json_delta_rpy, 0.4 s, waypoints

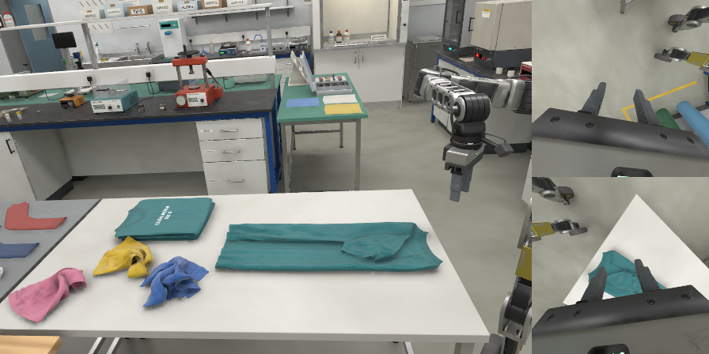R 477 -239 1102, 0 0 -100, 100 1 0, 50. L 496 212 1102, 0 0 -100, -100 -1 0, 50. Base. Camera 1376 46 1571, -61 -67 -42, -71 70 -8

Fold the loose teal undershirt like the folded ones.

{"right": {"position": {"x": -0.4, "y": -0.4, "z": 0.1}}, "left": {"position": {"x": -0.2, "y": -0.1, "z": 0.2}, "rotation": {"roll": 0.0, "pitch": -0.1, "yaw": 0.0}}, "base": {"forward": 20.3, "left": -2.3, "turn_left": -14.8}}
